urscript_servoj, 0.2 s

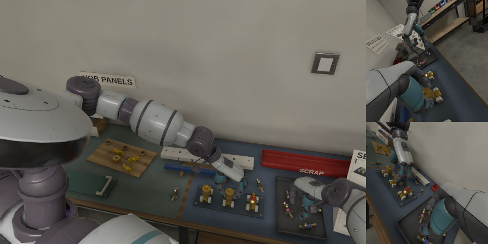R joints 110 66 -118 99 114 -26 -30, 689 -323 99, 3 12 -99, 70 70 11, 28, tips 21 24 153, 22 91 155, 9 54 93. L joints 99 30 -106 101 71 -36 12, 648 -83 64, 2 1 -100, -39 92 0, 26, tips 22 -35 153, 34 -80 155, 8 -82 154. Torso joints 526. Base. Camera -62 -386 954, 66 47 -59, 56 -83 -3
servoj([1.9267, 1.1550, -2.0618, 1.7338, 1.9819, -0.4548, -0.5258]) # right
rq_move(195) # right
set_thumb([0.021, 0.024, 0.153]) # right
set_index([0.022, 0.091, 0.155]) # right
set_middle([0.009, 0.054, 0.093]) # right
servoj([1.7281, 0.5236, -1.8439, 1.7652, 1.2427, -0.6329, 0.2039]) # left
rq_move(199) # left
set_thumb([0.022, -0.035, 0.153]) # left
set_index([0.034, -0.080, 0.155]) # left
set_middle([0.008, -0.082, 0.154]) # left
set_torso([0.526])
set_base([0.000, 0.000, 0.0000])

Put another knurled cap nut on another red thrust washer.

servoj([1.9272, 1.1541, -2.0621, 1.7333, 1.9815, -0.4553, -0.5247]) # right
rq_move(196) # right
set_thumb([0.021, 0.025, 0.153]) # right
set_middle([0.009, 0.055, 0.093]) # right
servoj([1.7238, 0.5077, -1.8308, 1.6805, 1.5941, -0.6368, -0.3009]) # left
rq_move(231) # left
set_thumb([0.022, -0.050, 0.148]) # left
set_index([0.032, -0.073, 0.153]) # left
set_middle([0.009, -0.075, 0.152]) # left
set_base([0.000, 0.000, 0.0002])
